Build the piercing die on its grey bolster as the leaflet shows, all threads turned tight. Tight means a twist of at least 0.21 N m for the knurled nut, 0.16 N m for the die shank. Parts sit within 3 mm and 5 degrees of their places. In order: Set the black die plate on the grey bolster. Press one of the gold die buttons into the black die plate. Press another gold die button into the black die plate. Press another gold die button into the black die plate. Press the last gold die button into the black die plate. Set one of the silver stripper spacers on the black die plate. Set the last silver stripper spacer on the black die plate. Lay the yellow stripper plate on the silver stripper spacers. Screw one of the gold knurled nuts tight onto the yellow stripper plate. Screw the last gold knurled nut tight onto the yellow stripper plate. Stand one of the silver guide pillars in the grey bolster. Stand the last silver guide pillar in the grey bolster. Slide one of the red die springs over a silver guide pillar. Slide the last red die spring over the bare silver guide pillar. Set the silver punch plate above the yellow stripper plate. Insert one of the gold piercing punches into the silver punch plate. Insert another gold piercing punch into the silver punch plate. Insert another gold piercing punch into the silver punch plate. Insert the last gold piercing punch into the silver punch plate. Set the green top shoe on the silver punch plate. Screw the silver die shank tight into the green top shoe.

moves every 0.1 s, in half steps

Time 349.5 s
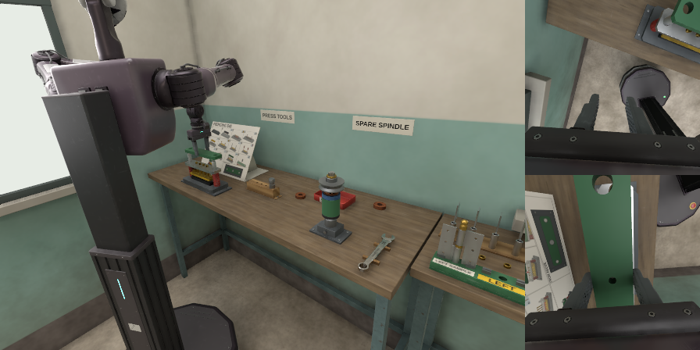C522 R414597578500600500430500428056e467503530 L346565581501600500586499449038e286481539

R476496483e475490508
R495502491e485494504
R505502496e490500503
R505502496e490502503
R502500496e488508505
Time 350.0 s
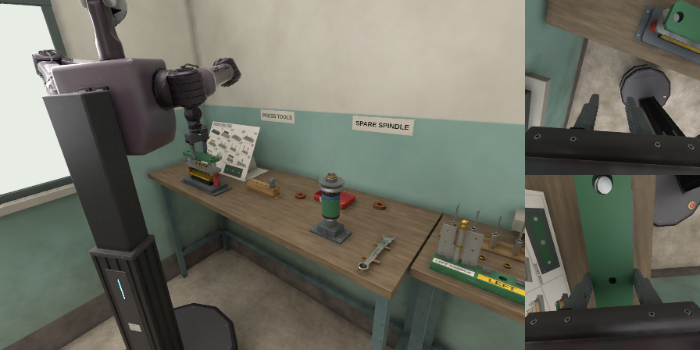C522 R413601577500600500430500428056e464502531 L347565582500600500586499449038e286481540

R499500496e488508505
R499496496e494504502
Re494500502
hold
hold
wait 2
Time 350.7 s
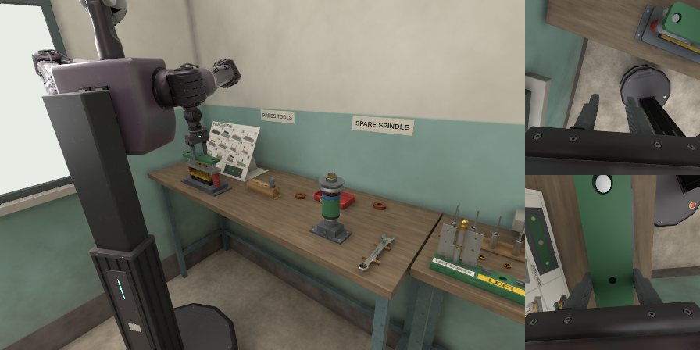C522 R413602577500600500430500428056e464503531 L346565582500600500586499449038e286481540

R503488495
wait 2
R502486496
hold
R502490496
R502506496
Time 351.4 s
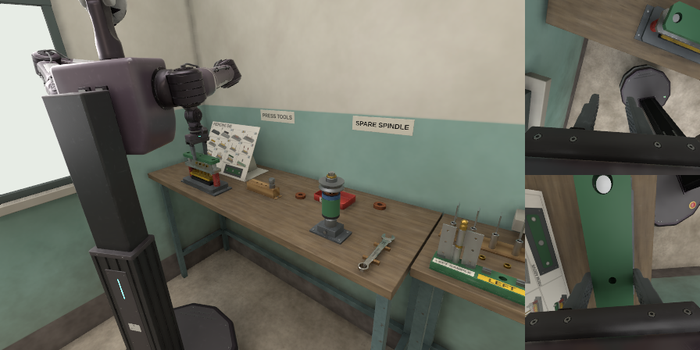C522 R413602577500600500430500428056e465503531 L346565582500600500586499449038e286481540

R502522496
R502524496e488512505
R502518496e485506504
R501508494
R501502494
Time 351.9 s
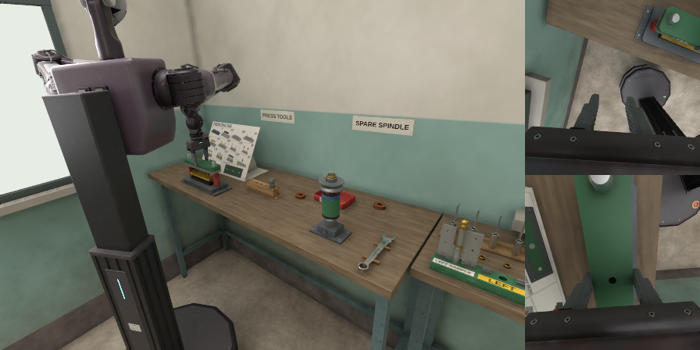C522 R413611577500600500430500428056e463507532 L346565582500600500586499449038e286481540

hold
hold
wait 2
R502500496500500500510
hold
hold
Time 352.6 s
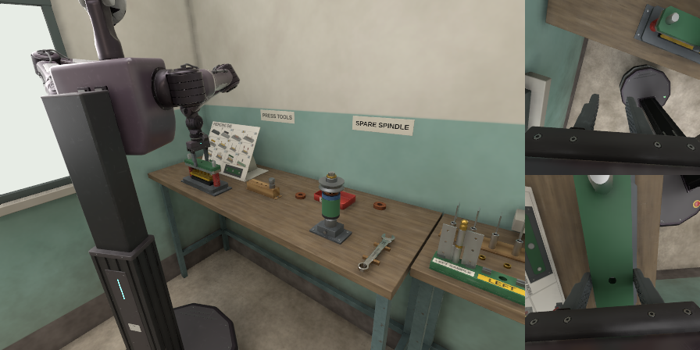C522 R413611577500600501430500428058e463508532 L346564581500600500586499449038e286481540

hold
R502496496
R503470495
R511446488
R533450465
